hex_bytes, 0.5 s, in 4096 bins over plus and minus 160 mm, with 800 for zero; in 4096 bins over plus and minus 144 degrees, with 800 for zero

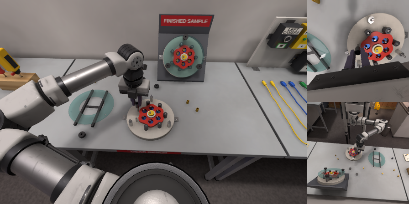R -72 467 383, 0 100 0, 99 0 -14, 17. Base. Head 3 50. Camera 549, 0 77 64, 100 0 0

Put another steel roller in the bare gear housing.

7FF7FA84A800800800FFF800800800800800
